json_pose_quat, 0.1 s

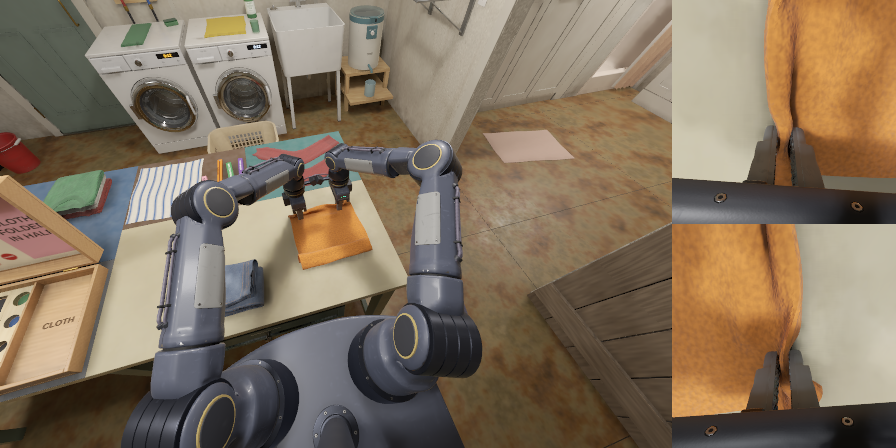R 593 -191 835, -5 1 -100, 100 0 -5, 9. L 592 -41 835, -5 0 -100, -100 0 5, 11. Base. Head -16 56. Camera 42 -21 1556, 54 -16 -83, -28 -96 0
{"right": {"position": [0.593, -0.191, 0.835], "rotation": [0.019, -0.707, -0.706, 0.014], "gripper": 0.009}, "left": {"position": [0.592, -0.041, 0.835], "rotation": [0.019, 0.706, -0.708, -0.016], "gripper": 0.011}, "base": [0.000, 0.000, 0.000], "head": [-0.282, 0.971]}

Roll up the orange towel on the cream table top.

{"right": {"position": [0.591, -0.192, 0.832], "rotation": [0.018, -0.707, -0.706, 0.015]}, "left": {"position": [0.590, -0.041, 0.832], "gripper": 0.010}}
